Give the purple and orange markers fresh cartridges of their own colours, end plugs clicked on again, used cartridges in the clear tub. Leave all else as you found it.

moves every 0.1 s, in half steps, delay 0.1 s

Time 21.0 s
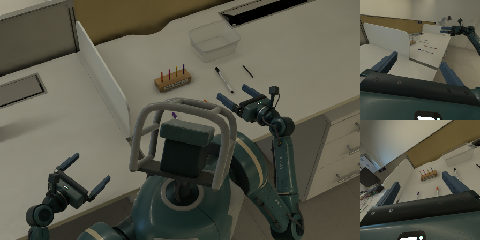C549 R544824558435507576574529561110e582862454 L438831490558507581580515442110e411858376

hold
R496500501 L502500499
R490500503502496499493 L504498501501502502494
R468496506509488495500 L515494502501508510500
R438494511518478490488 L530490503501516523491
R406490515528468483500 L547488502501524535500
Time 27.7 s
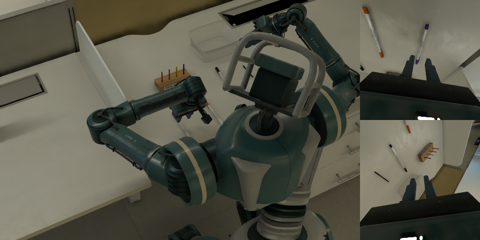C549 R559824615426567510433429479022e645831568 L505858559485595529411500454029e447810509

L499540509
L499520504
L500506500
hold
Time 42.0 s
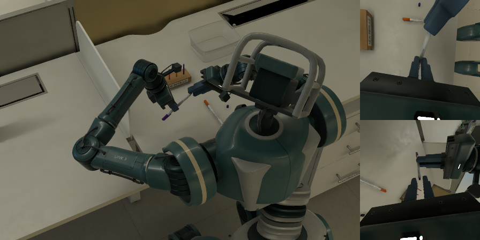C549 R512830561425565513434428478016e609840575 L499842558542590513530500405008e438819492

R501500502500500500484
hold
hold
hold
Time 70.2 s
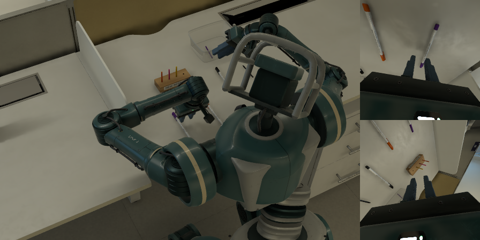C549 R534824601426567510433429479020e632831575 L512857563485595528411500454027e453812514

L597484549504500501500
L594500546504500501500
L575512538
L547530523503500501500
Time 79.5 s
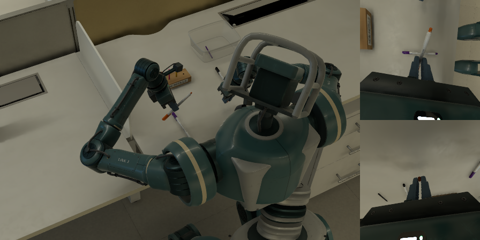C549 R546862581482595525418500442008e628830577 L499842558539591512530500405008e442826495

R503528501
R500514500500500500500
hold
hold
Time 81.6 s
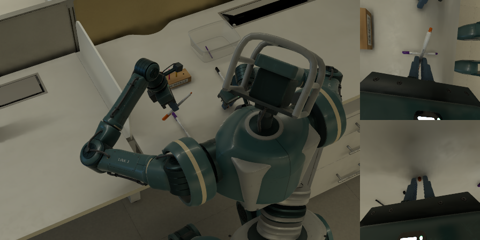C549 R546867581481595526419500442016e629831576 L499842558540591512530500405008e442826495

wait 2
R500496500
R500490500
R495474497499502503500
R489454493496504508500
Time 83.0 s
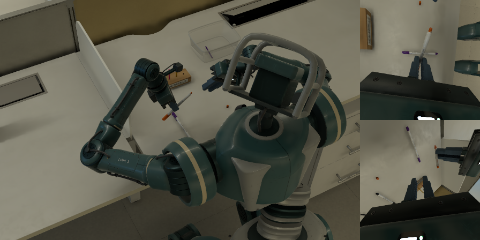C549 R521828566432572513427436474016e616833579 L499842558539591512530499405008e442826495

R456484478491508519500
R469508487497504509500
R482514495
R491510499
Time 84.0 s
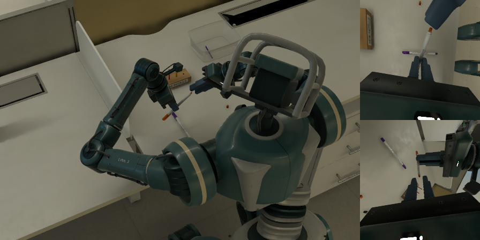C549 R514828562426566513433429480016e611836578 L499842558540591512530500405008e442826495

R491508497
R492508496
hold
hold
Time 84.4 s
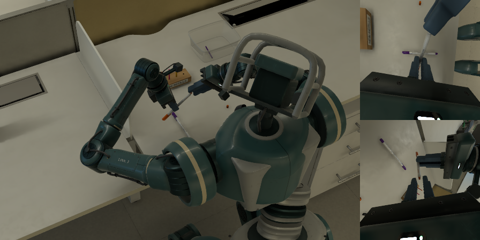C549 R512829562426566513433429480016e610837577 L499842558540591512530500405008e442826495

R500502500500498500484
hold
hold
hold
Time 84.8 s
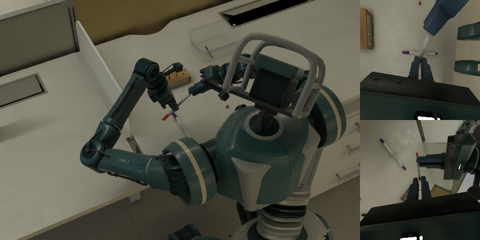C549 R512830562426566513433429479005e610837577 L499842558540591512530500405008e442826495

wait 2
R500498500
R503496501
R509490503
R516484505
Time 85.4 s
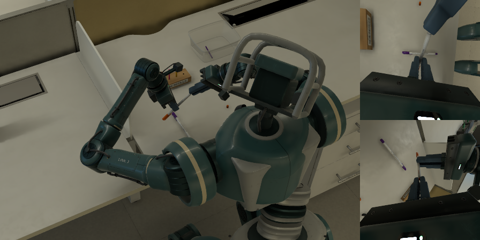C549 R513829562426566513433429480004e610837577 L500842558540591512530500405008e442826495

R528472508
R537462511
R544452514
R545454515
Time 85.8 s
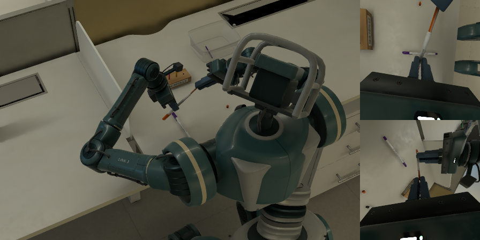C549 R520822564426566513433429480004e615832579 L499842558540591512530500405008e442826495

R542460527501500497500
R540468542504500492500e527476506
R535484571510500486500
R529498600517498480500
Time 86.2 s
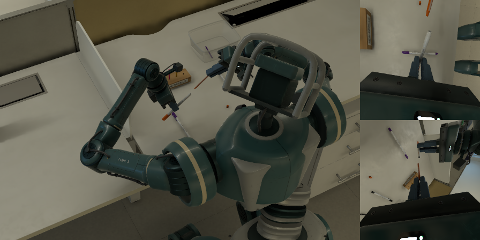C549 R528815573429569515429433477004e621827581 L499842558540591512530500405008e442826495

R525508622519498475500
R523512629521498473500
R524514631523498472500
R525514633525500471500
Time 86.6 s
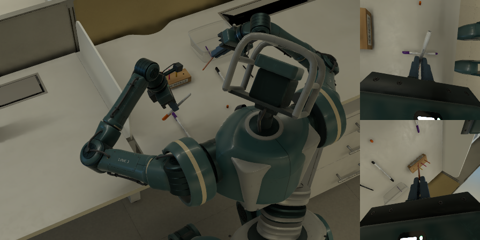C549 R533818600443579525419452467004e624820582 L499842558539591512530500405008e442826495

R525514633525500471500
R523514633523498472500
R522512631523498472500
R522512631523500474500
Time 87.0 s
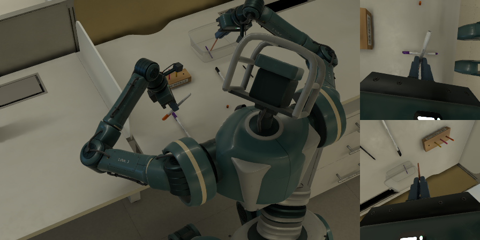C549 R538820628460584537412475459004e621814585 L499842558539591512530500405008e442826495

R523516627523500474500e465482509
R522524617521498474500
R514542586517498482500
R507562555513500488500
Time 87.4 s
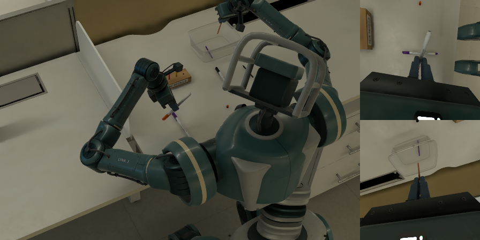C549 R542825651473583548410496456004e614811586 L499842558539591512530500405008e442826495

R502582527
R499590509
R500586500
R500570500
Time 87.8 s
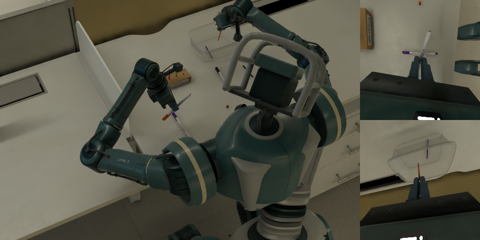C549 R543843655475583551410500456004e616817585 L499842558540591512530500405008e442826495

R500544500
R500522500
R499506498
hold
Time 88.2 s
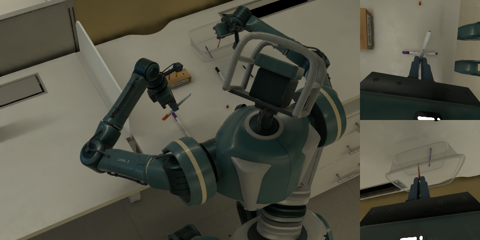C549 R543849655475583551410500456004e616820584 L499842558540591512530500405008e442826495

hold
hold
R500500500500500500512
hold
hold
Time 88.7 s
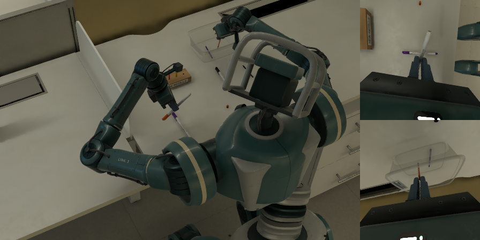C549 R543849654475583551410500456014e616820584 L499842558540591512530500405008e442826495

hold
hold
hold
hold
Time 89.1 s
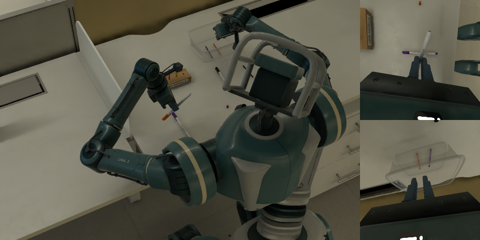C549 R543849654475583551410500456016e616820584 L499842558540591512530500405008e442826495

R500496500
R500486500
R497472497
R486458488498498501500
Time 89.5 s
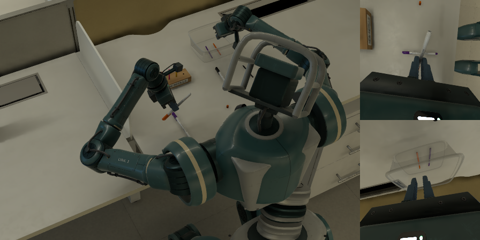C549 R543847654475583551410500456016e616819584 L499842558540591512530500405008e442826495

R467452475497496499500e475486508
R441464451494492495500e458492507
R418484431492488494500
R404494419492486494500
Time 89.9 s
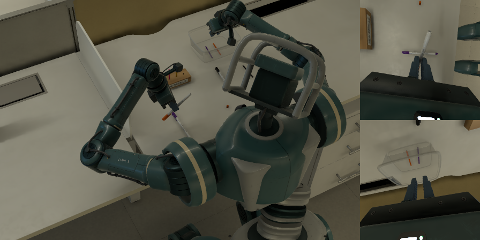C549 R531839645475585546413500452016e608817586 L499842558539591512530500405008e442826495

R396498415492486494500
R396500415492486494500
R398500415492486494500e417496490
R400500414490486495500e414494485
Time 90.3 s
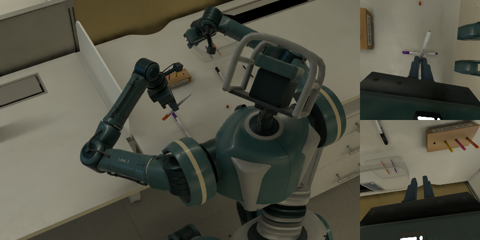C549 R510839627474589539418501443016e592815585 L499842558539591512530500405008e442826495

R400500416490486495500e412490479
R407504422492486496500e418488478
R420512433494488495500e427494475
R446522454495492497500
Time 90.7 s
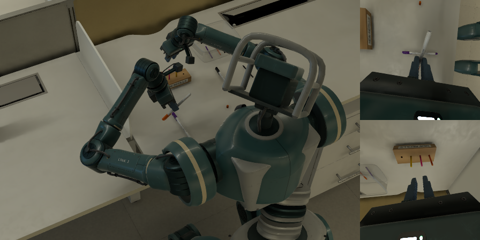C549 R490840610474592531424501435016e575813580 L499842558539591512530499405008e442826495

R471526475
R489522493
R497512499
R500506500
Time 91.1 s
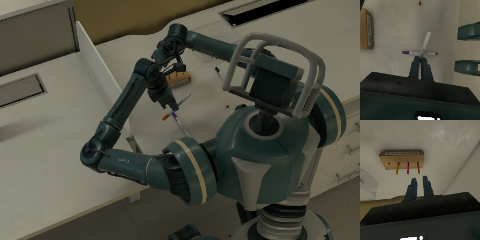C549 R486844607474592530425500434016e572815578 L499842558540591512530500405008e442826495

hold
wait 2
R500502500
R500506500
R501512502
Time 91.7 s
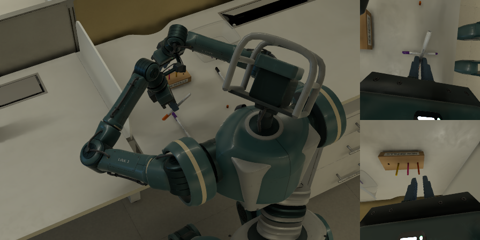C549 R486845607474592530425500434016e572815578 L499842558540591512530500405008e442826495

R501518502502500499500
R501520502
R500518500
R500512500
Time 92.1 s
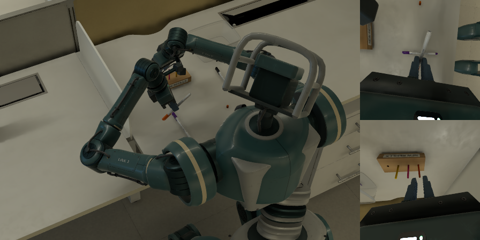C549 R487848607474592530425501434016e573817578 L499842558540591512530500405008e442826495

hold
R500502500
R500502500499500498484
hold
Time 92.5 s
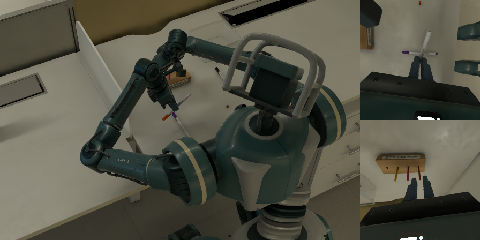C549 R487850607474592530425501434016e573817578 L499842558540591512530500405008e442826495

R498498501500500500500
R500498500
hold
hold
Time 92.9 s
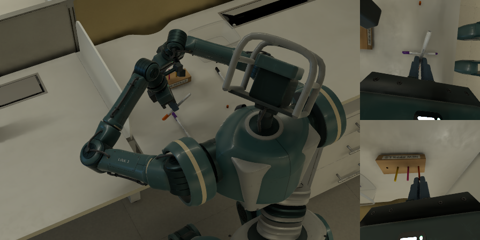C549 R486849607475592530425501434004e573817578 L499842558540591512530500405008e442826495

hold
R500500500
R500496500
R500484500
R500470500
R499452498
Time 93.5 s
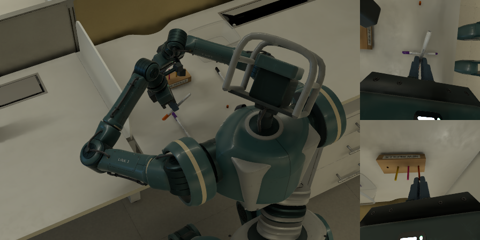C549 R487847607475592530425501434004e572815578 L499842558540591512530500405008e442826495

R503438495499500503500
R514432485496504508500e509482510
R530432474492508513500e529496514
R550442453486514523500e556522518
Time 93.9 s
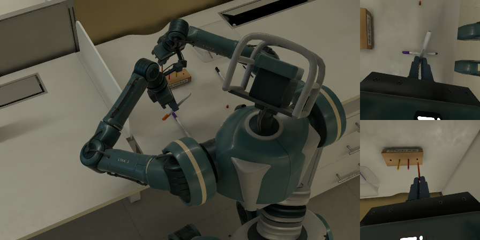C549 R488835605472591529424497436004e575812580 L499842558540591512530499405008e442826495

R572452434482520531500
R583460424478522536500
R586460421476522539500
R586460421477522541500e597542501
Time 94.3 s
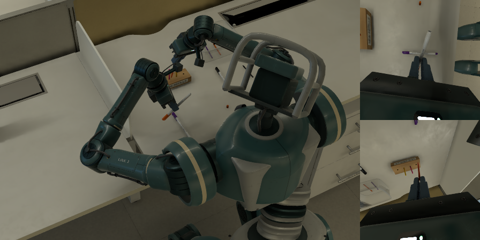C549 R503824591454586522420470449004e593821583 L499842558540591512530499405008e442826495

R588460420477524541500e597534497
R586460421475524539500
R577466426476520537500
R554480439482516529500
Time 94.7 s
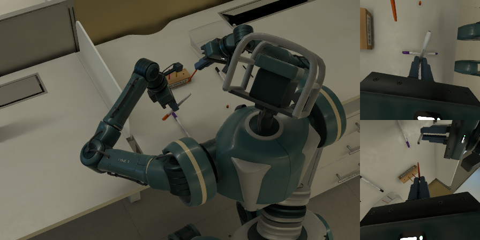C549 R522815575433572519426440470004e612828581 L499842558540591512530499405008e442826495

R528494456488512521500
R504508472493506511500
R489516485
R485514492498500501500
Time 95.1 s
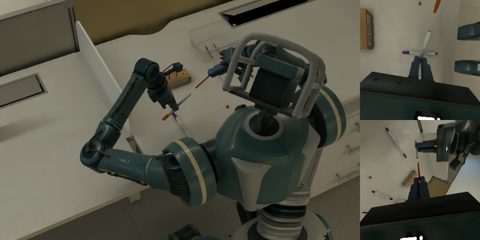C549 R527815566426565518433429480004e615833579 L499842558540591512530500405008e442826495

R493508498
hold
R500502500
hold
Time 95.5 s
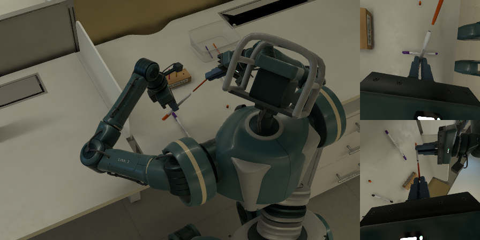C549 R525816566426565518433429480004e615833579 L499842558540591512530500405008e442826495

hold
R498500501
R496504499
R494506500
R494506500
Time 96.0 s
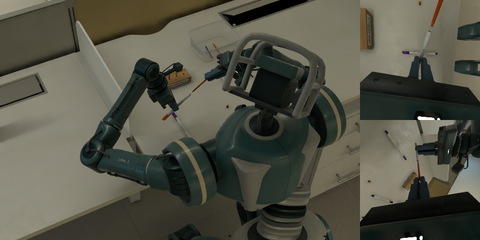C549 R524817566426565518433429480004e614834579 L499842558540591512530500405008e442826495

R493506498
R493506498
R493506498
R493508498
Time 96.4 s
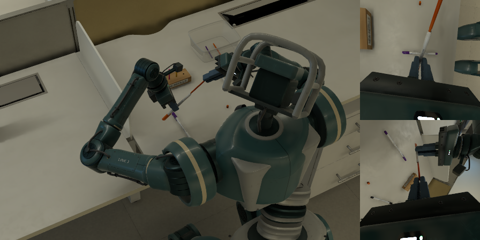C549 R523818565426565518433429480004e613834578 L499842558540591512530500405008e442826495

R493508498
R493508498
R493506498
hold
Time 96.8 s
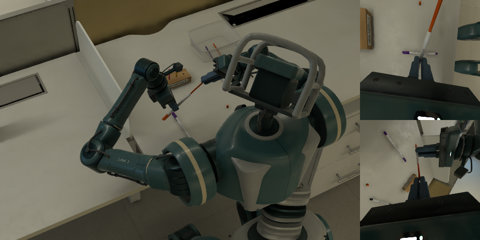C549 R522820565426565518433429480004e613835578 L499842558540591512530500405008e442826495

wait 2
R497502499
R495506497
R486514496
R479520494499500498500
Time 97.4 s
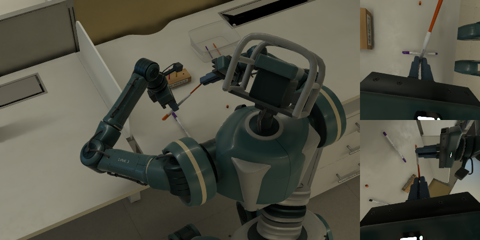C549 R521821564426565518433429480004e612836578 L499842558540591512530500405008e442826495

R475526493e480518489
R475528493
R474528491
R477524493 L502500499
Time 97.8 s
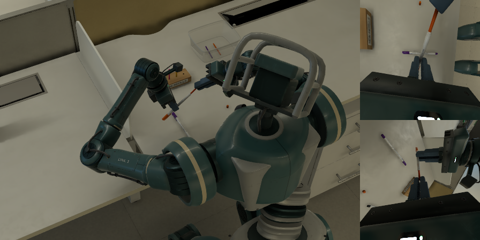C549 R515826563427565518432429480004e608840575 L499842558540591512530500405008e442826495

R482518495 L503498501
R488514495 L505496503501500497500
R491510497 L505496503
R491510497 L509492501
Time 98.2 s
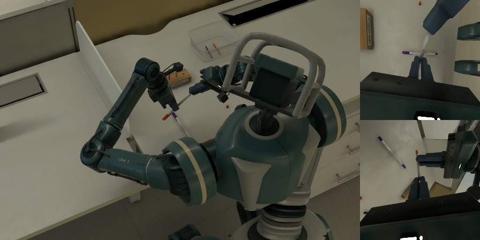C549 R512829562426565518432429480004e607841575 L499842558540591512531499405008e442826495

R492510496
R492510496 L511490503503502495500
hold
hold
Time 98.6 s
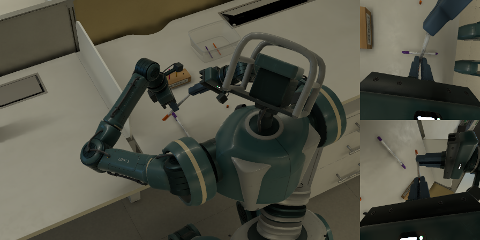C549 R512830562426565519432429480004e606841575 L499843558539591512531499405008e442826495

hold
R495506497 L507492502
R499502498497498499513 L503494501501500497500
R500502500 L500496500
R503502501500500500500 L500498500500500500500
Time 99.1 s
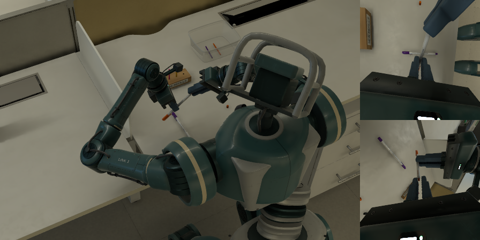C549 R512830562427566518432429480017e606841575 L500842558540591512531499405008e442826495

L497502499
hold
R500498500
hold
hold
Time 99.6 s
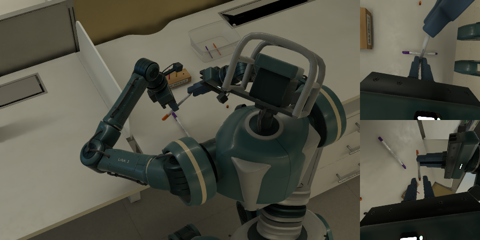C549 R512830562426565518432429480017e607841575 L499842558540591512531499405008e442826495

hold
R501498502
R505496503
R516492505501498497500
R528492510502496493500
R546510521509490481500
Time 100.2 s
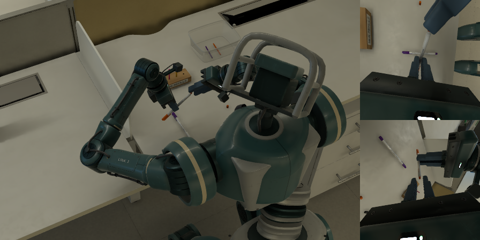C549 R514829563427566518432430479017e609839576 L499842558540591512531499405008e442826495

R560534532513484467500e543476512
R571556539517478453500e547474510
R574570544519476446503
R578578547522474443500
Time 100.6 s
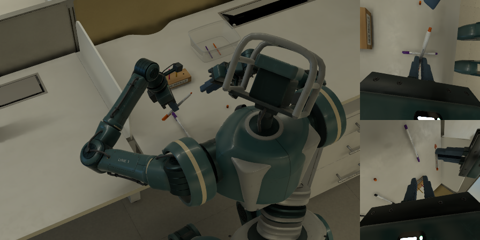C549 R527837570445581517420453464018e619833578 L499842558540591512531499405008e442826495

R577578545521474445500
R567574540519478452500
R554570533515482462500
R533560519509488474500
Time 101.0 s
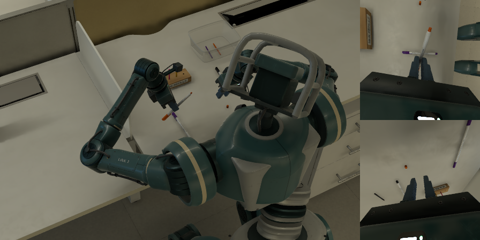C549 R542853579474594523417491445020e626830578 L499842558540591512531499405008e442826495

R516548510505496488500
R505530503
R502514499502500499500
hold
